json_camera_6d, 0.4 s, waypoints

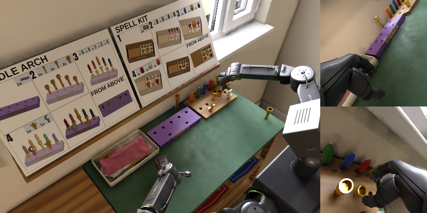R 346 -116 1485, 0 70 71, -19 -70 69, 40, tips 13 13 104, 20 66 105, 5 66 105, -8 34 55, -18 33 50. L 19 274 1157, -4 57 82, 23 81 -55, 38, tips 13 -14 105, 18 -64 105, 3 -64 105, -10 -65 102, -23 -67 92. Base. Camera 1091, 0 -70 -72
{"right": {"position": [0.346, -0.116, 1.485], "rotation": [-0.981, 0.138, -0.133, -0.192, -0.701, 0.687], "gripper": 0.040, "thumb": [0.013, 0.013, 0.104], "index": [0.020, 0.066, 0.105], "middle": [0.005, 0.066, 0.105], "ring": [-0.008, 0.034, 0.055], "little": [-0.018, 0.033, 0.050]}, "left": {"position": [0.019, 0.274, 1.157], "rotation": [0.973, -0.163, 0.162, 0.227, 0.807, -0.546], "gripper": 0.038, "thumb": [0.013, -0.014, 0.105], "index": [0.018, -0.064, 0.105], "middle": [0.003, -0.064, 0.105], "ring": [-0.010, -0.065, 0.102], "little": [-0.023, -0.067, 0.092]}, "base": [0.000, 0.000, 0.000]}

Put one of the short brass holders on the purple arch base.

{"right": {"position": [0.346, -0.084, 1.523], "rotation": [-0.983, 0.131, -0.126, -0.182, -0.708, 0.683], "gripper": 0.042, "thumb": [0.013, 0.012, 0.104], "index": [0.020, 0.066, 0.105], "middle": [0.005, 0.066, 0.105], "ring": [-0.009, 0.034, 0.055], "little": [-0.018, 0.033, 0.050]}, "left": {"position": [0.019, 0.274, 1.157], "rotation": [0.973, -0.165, 0.161, 0.227, 0.807, -0.545], "gripper": 0.038, "thumb": [0.013, -0.014, 0.105], "index": [0.018, -0.064, 0.105], "middle": [0.003, -0.065, 0.105], "ring": [-0.010, -0.064, 0.102], "little": [-0.023, -0.067, 0.092]}, "base": [0.000, 0.000, 0.000]}
